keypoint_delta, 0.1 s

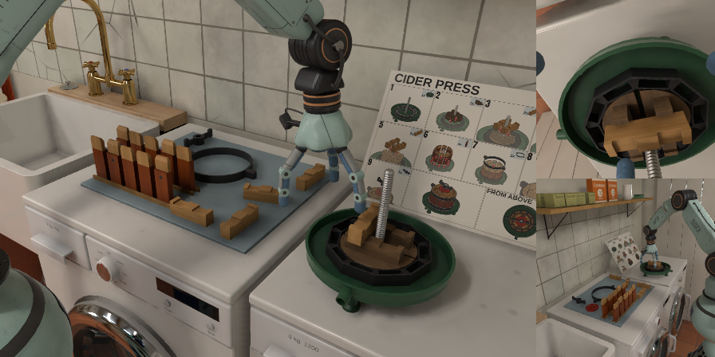R 105 388 692, 10 99 -7, 98 -8 20, 131, tips 0 -74 147, 64 37 146, -63 37 147. Base. Camera 523, 1 46 89, 100 -1 0

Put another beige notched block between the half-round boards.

R486500506510494459477507550i500500500m500500500 B500500500
